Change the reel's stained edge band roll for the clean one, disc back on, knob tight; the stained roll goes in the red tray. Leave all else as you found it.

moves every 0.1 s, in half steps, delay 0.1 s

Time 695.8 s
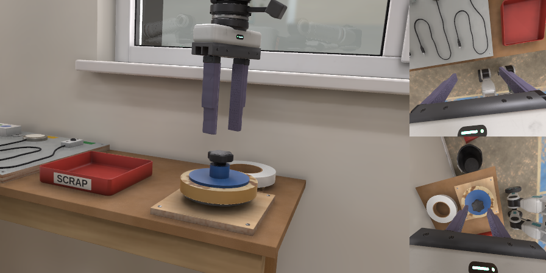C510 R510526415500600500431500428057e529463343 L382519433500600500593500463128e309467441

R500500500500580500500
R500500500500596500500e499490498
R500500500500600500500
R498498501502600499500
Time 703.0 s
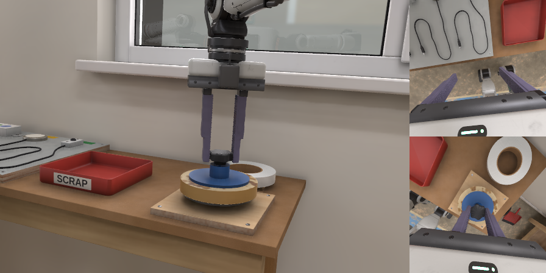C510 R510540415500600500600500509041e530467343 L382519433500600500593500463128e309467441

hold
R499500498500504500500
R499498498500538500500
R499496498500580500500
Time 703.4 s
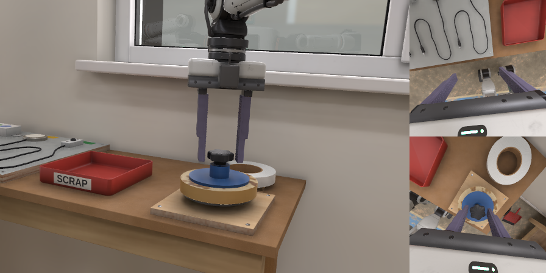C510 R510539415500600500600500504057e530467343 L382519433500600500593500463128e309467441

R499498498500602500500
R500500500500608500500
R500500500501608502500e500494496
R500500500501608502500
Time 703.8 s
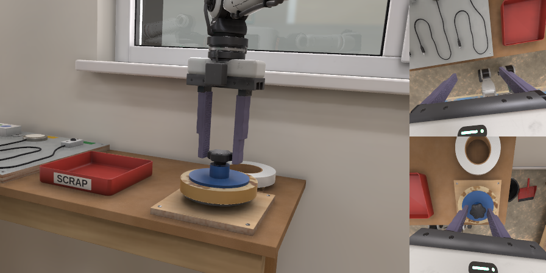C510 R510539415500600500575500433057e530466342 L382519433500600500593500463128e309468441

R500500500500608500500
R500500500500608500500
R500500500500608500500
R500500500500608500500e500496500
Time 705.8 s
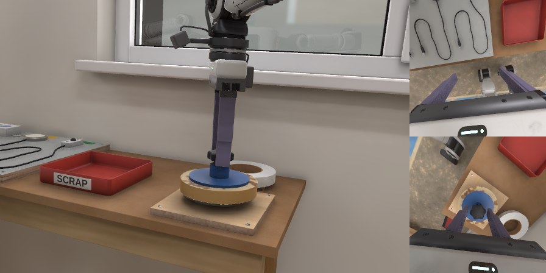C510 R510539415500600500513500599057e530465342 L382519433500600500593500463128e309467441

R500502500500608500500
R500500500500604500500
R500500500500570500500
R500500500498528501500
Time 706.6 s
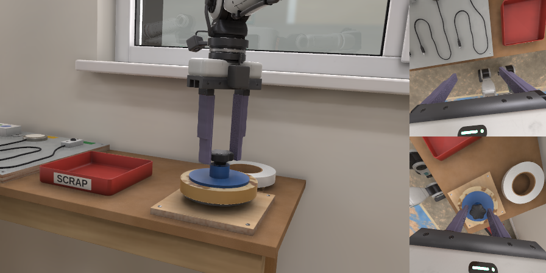C510 R510540415500600500582500557057e530465343 L382519433500600500593500463128e309467441

R500500500500500500460
R500500500500500500460
R500500500500500500460
R499500498500496500490
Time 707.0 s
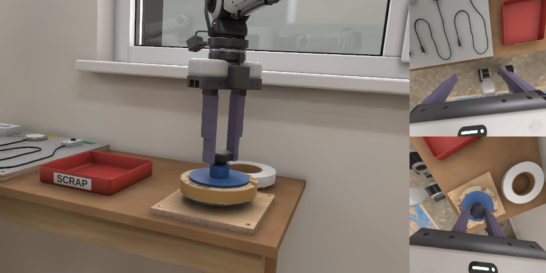C510 R510540415500600500582500557041e530465343 L382519433500600500593500463128e309467441

R499500498500462500490e500494496
R499500498500420500490
R499500498500398500500
R499500498500392500500
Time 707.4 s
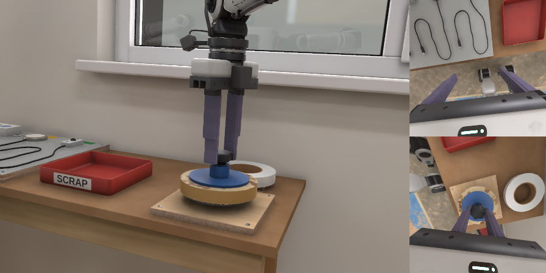C510 R510540415500600500545500589041e530465343 L382519433500600500593500463128e309468441

R499500498500390500500e500498500
R499498498500390500500
R499498498500392500500
R499498498500392500500
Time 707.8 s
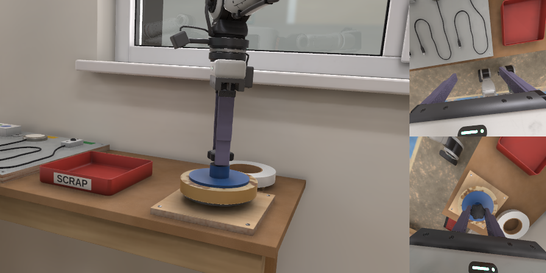C510 R510539415500600500475500597041e530465342 L382519433500600500593500463128e309467441

R499498498500392500500
R499498498500390500500e499496503
R499498498500390500500
R499498498500392500500
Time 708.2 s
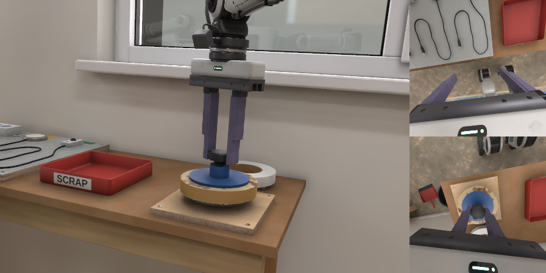C510 R510539415500600500407500538041e530465343 L382519433500600500593500463128e309468441

R499498498500392500500
R499498498500392500500
R499498498500392500500e500498500
R499498498500390500500
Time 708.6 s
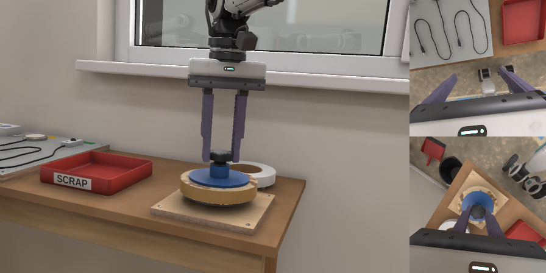C510 R510539415500600500405500468041e530466343 L382519433500600500593500463128e309467441

R499496498502390499500
R499496498502392499500
R499496498500392500500e500496496
R499496498500390500500
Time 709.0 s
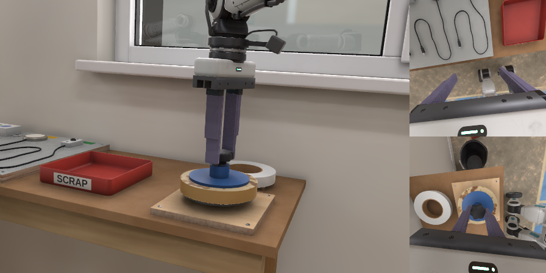C510 R510539415500600500459500409041e530466343 L382519433500600500593500463128e309468441

R499496498502390499500
R499496498502392499500
R499496498502392499500
R500496500502392499500e500496500
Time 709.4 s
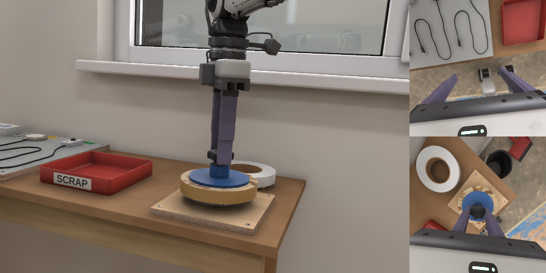C510 R510539415500600500539500408041e530467343 L382519433500600500593500463128e309468441

R500496500500392500500
R499496498500390500500
R499496498500392500500
R499494498500396500500
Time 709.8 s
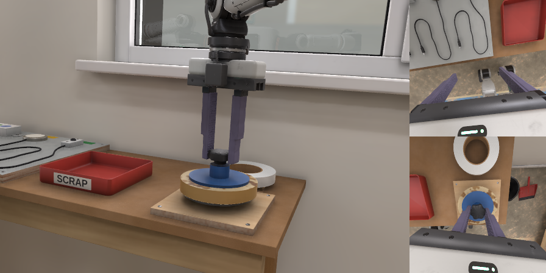C510 R510539415500600500594500467041e530467343 L382519433500600500593500463128e309467441

R499494498500428500500
R499496498500472500500
hold
R500496500500500500500
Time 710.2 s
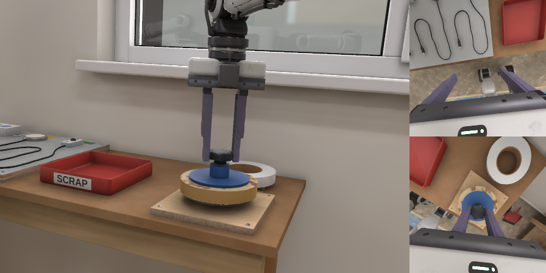C510 R510539415500600500600500508041e530467343 L382519433500600500593500463128e309467441

hold
R499496498500500500516
hold
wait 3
R500498500
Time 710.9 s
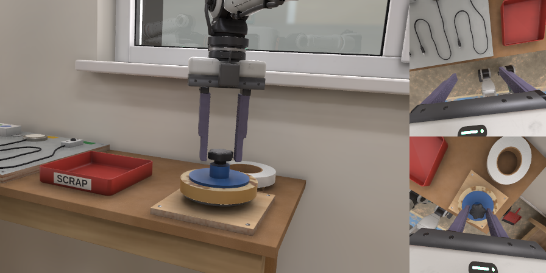C510 R510539415500600500600500509057e530467342 L382519433500600500593500463128e309467441

R501500502500504500500e499492503
R500500500500538500500
R500500500500580500500
R500502500500602500500
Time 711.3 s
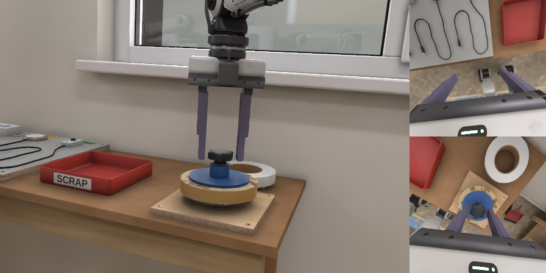C510 R510538415500600500599500488057e530467342 L382519433500600500593500463128e309467441

R500502500500606500500
R500500500500606500500e500494496
R500500500500608500500
R500500500500608500500
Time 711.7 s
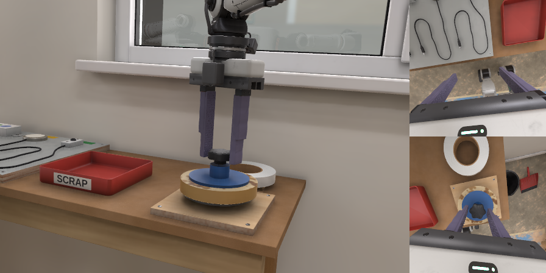C510 R510539415500600500560500420057e530466343 L382519433500600500593500463128e309468441

R500500500500608500500
R500500500500608500500
R500500500500606500500e500494500
R500500500502606499500
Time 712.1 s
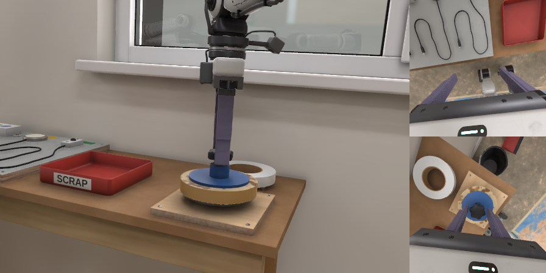C510 R510539415500600499472500404057e530466343 L382519433500600500593500463128e309467441

R500500500502608499500
R500502500501608502500
R500500500501608502500e499496503
R500500500500608500500
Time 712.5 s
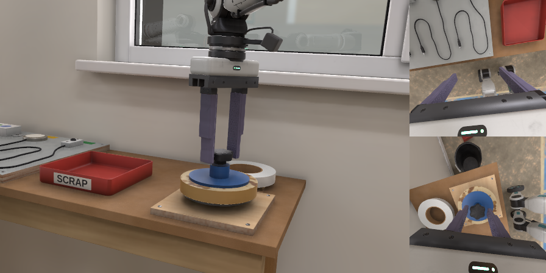C510 R510539415500600500416500446057e530466342 L382519433500600500593500463128e309467441

R498500501500606500500
R500500500500606500500
R502500499500608500500
R500500500500608500500e499494503
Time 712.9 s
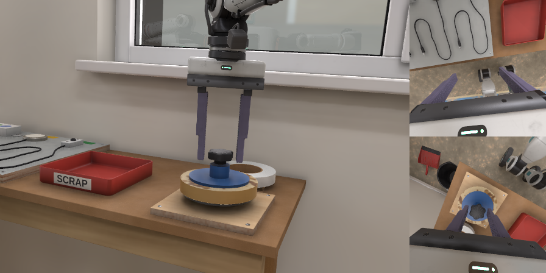C510 R510539415500600500403500524057e530466342 L382519433500600500593500463128e309467441

R500500500500606500500
R500500500500606500500
R500502500500608500500
R500500500500608500500e499494503
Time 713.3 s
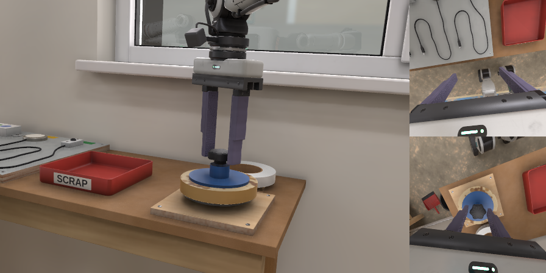C510 R510539415500600500451500587057e530465342 L382519433500600500593500463128e309467441

R500500500500608500500
R500500500500608500500
R500502500500606500500
R500500500500606500500
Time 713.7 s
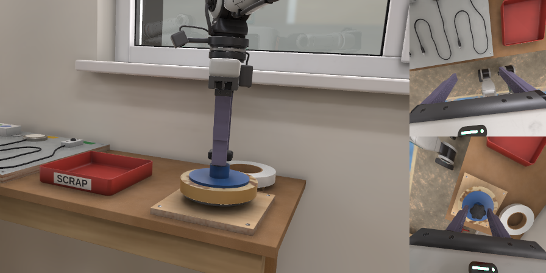C510 R510539415500600500531500595057e530465342 L382519433500600500593500463128e309467441

R500500500500604500500e499496503
R500500500500572500500
R500500500500528500500
hold
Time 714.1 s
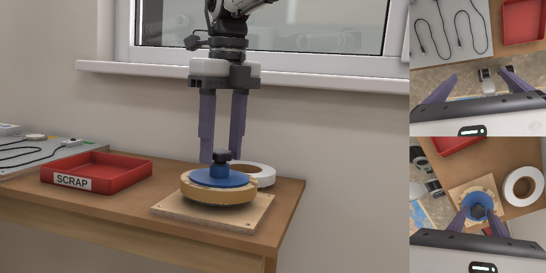C510 R510539415500600500581500559057e530464342 L382519433500600500593500463128e309467441

hold
R500500500500500500460
R500500500500500500460
R500500500500500500460
hold
R500500500500500500460
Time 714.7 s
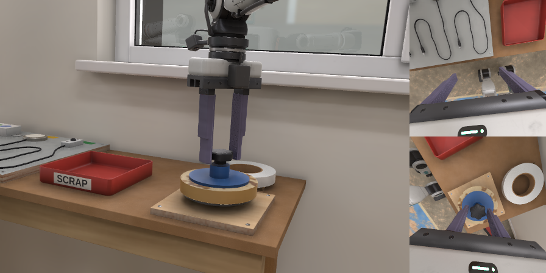C510 R510539415500600500581500559041e530464342 L382519433500600500593500463128e309467441

R499500498500498500490
R500500500500482500490
R500500500500442500490
R500500500500406500500
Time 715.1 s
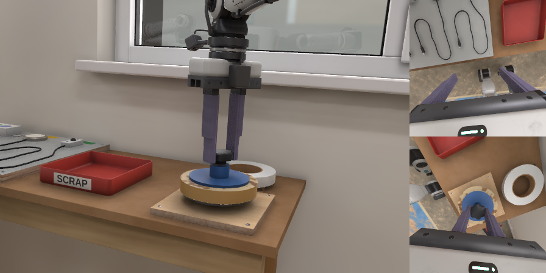C510 R510539415500600500574500568041e530465342 L382519433500600500593500463128e309467441

R499500498500394500500e499496503
R499498498500394500500
R499498498500392500500
R499498498500392500500
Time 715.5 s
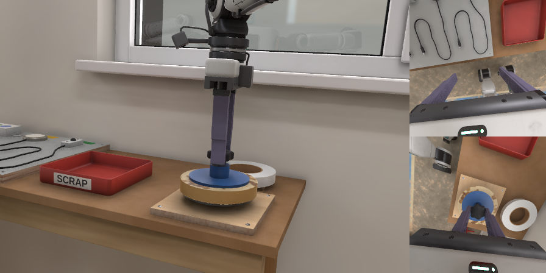C510 R510539415500600500503500600041e530465342 L382519433500600500593500463128e309467441

R499498498500392500500
R499498498500392500500
R499498498499394498500e500498500
R499498498500394500500
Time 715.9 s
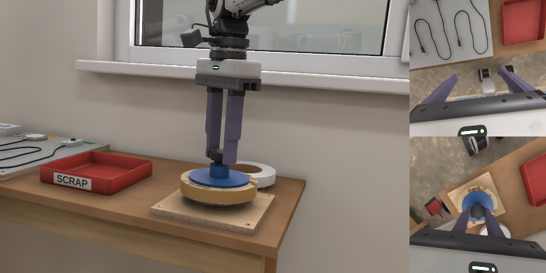C510 R510539415500600500422500563041e530466342 L382519433500600500593500463128e309467441

R499498498500392500500
R499498498499392498500e499496503
R499498498500392500500
R499498498500392500500
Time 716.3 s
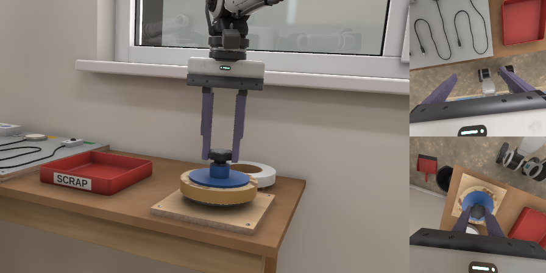C510 R510539415500600500400500496041e530465343 L382519433500600500593500463128e309468441

R501498497500392500500
R501496497502392499500
R501496497502394499500e500494496
R501496497500394500500
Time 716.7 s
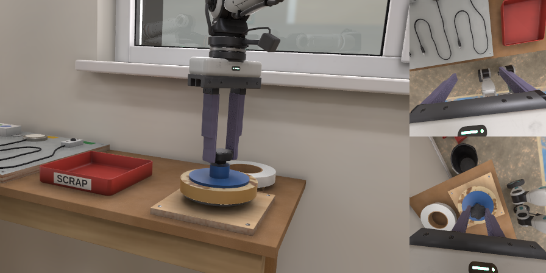C510 R510539415500600500435500424041e530466342 L382519433500600500593500463128e309467441

R501496497500392500500
R501496497502392499500
R501496497502392499500
R502496499502392499500
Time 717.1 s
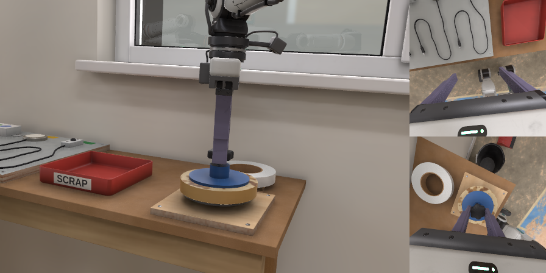C510 R510539415500600500511500401041e530467343 L382519433500600500593500463128e309467441

R502496499502394499500e500498500
R502496499502394499500
R500496500500392500500
R500496500500392500500
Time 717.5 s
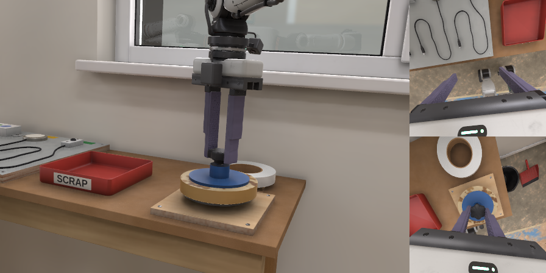C510 R510539415500600500580500440041e530467343 L382519433500600500593500463128e309467441

R500494500502392499500e500496496
R500494500500410500500
R500494500500452500500
hold
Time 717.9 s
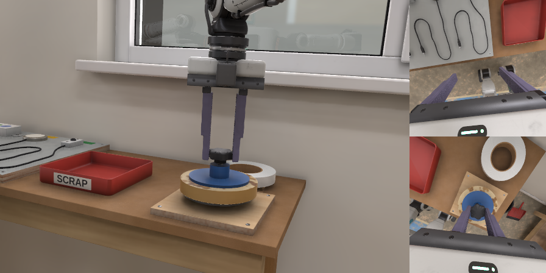C510 R510539415500600500600500506041e530467342 L382519433500600500593500463128e309468441

R500494500500498500500
hold
hold
R500500500
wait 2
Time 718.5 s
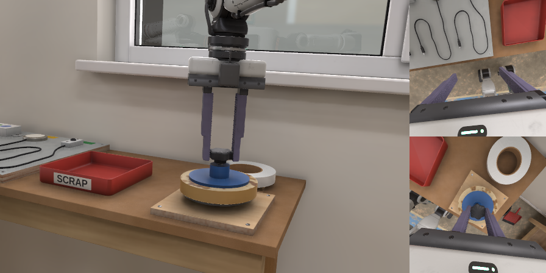C510 R510539415500600500600500508041e530467343 L382519433500600500593500463128e309467441

hold
R500500500500500500516
hold
hold
hold
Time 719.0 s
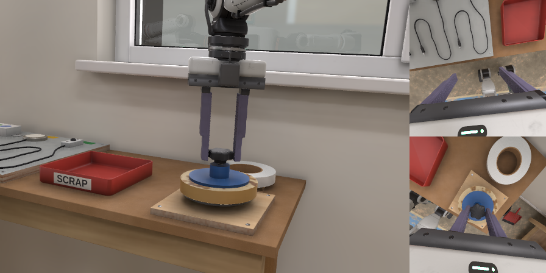C510 R510539415500600500600500508057e530467343 L382519433500600500593500463128e309467441

R499500498500510500500
R499498498500550500500
R500496500500590500500
R500498500500606500500
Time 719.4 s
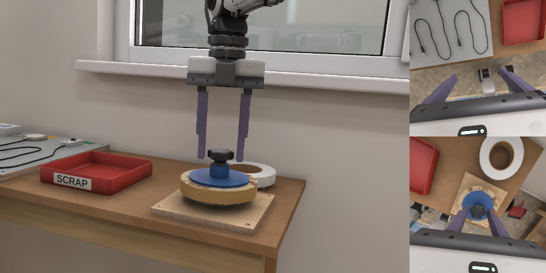C510 R510538415500600500593500463057e530467342 L382519433500600500593500463128e309467441

R500500500500608500500
R500500500500608500500e500496500
R500500500501608502500
R500500500503608501500
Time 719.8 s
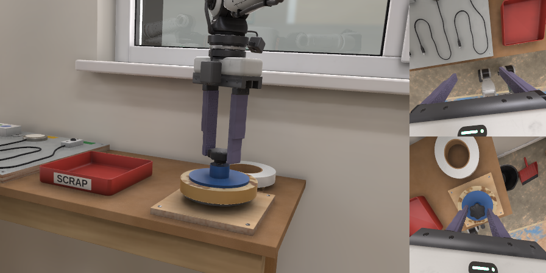C510 R510538415500600500545500411057e530467342 L382519433500600500593500463128e309467441

R500500500500608500500e499494503
R500500500500608500500
R500500500500608500500
R500502500500608500500
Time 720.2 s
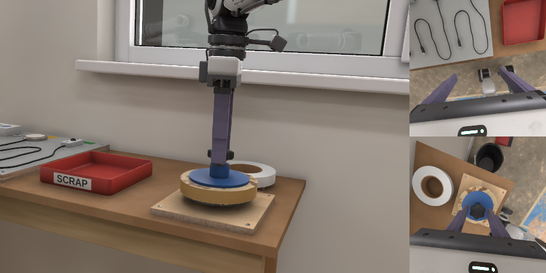C510 R510538415500600500465500406057e530466342 L382519433500600500593500463128e309467441

R500500500500608500500
R500500500500608500500e499494503
R500500500500608500500
R500500500501606502500
